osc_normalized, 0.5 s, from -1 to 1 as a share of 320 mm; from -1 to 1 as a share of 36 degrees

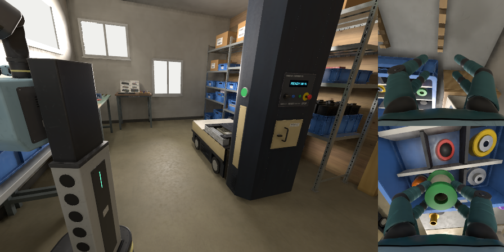R 440 -218 992, 0 0 -100, 98 21 0, 33, tips 19 -24 130, 19 25 130, -19 25 131, -19 -26 130. L 475 383 991, 0 0 -100, 92 39 0, 47, tips 19 32 131, 19 -32 131, -19 -31 131, -19 32 130. Base. Camera -547 587 1220, 0 -95 -30, -100 -2 3

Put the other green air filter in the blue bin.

[0.000, -0.003, -0.001, 0.000, 0.000, 0.000, 0.67, 0.000, 0.000, 0.000, 0.000, 0.000, 0.000, 0.000, 0.000, 0.000, 0.000, 0.000, 0.000, 0.000, -0.003, 0.000, 0.000, 0.000, 0.000, 0.15, 0.000, 0.000, 0.000, 0.000, 0.000, 0.000, 0.000, 0.000, 0.000, 0.000, 0.000, 0.000, -0.331, -0.120, 0.176]
